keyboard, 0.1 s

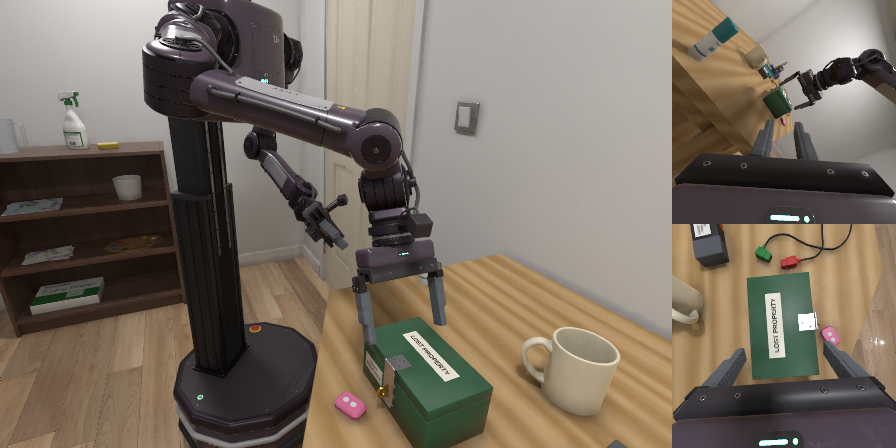R 109 333 449, 16 91 -39, -92 -1 -39, 110. L 11 340 777, 39 0 -92, -54 -81 -23, 28. Camera 1233, 1 36 93, 100 -2 0

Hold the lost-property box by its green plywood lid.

R> d2 f7 s3
